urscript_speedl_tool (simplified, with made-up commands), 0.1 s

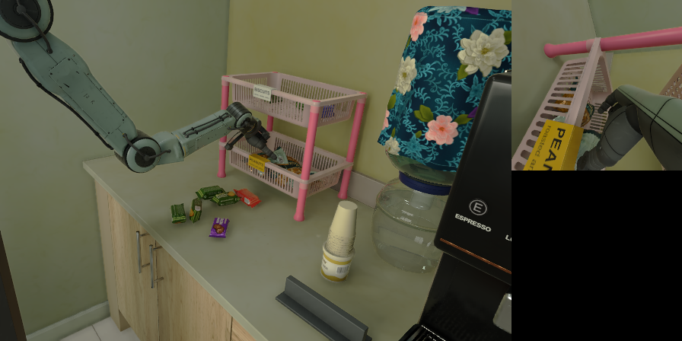R 84 485 1296, 71 67 21, -29 0 96, 66, tips 20 -2 149, 19 113 150, 8 53 89, -13 48 80. Base. Camera 632, 3 40 91, 100 -8 0

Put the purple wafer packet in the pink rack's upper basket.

speedl(in_tool([0.000, 0.000, 0.000, 0.00, 0.00, 0.00]), a=5)
rq_move(109)
set_thumb([0.000, 0.000, 0.000])
set_index([0.000, 0.000, 0.000])
set_middle([0.000, 0.000, 0.000])
set_ring([0.000, 0.000, 0.000])
set_base([0.000, 0.000, 0.00])
